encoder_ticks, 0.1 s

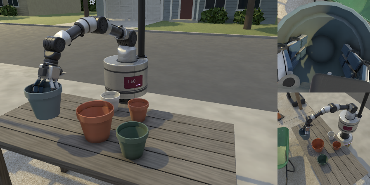R joints 51 64 43 0 49 -1, 509 -594 211, 26 -31 -91, -77 -63 0, 94. Torso joints 22. Camera 1500 -553 626, -84 37 -39, 40 92 0
2630,2780,2532,2053,2606,2040,94,22

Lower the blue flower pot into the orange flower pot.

2594,2688,2637,2055,2594,2036,118,22
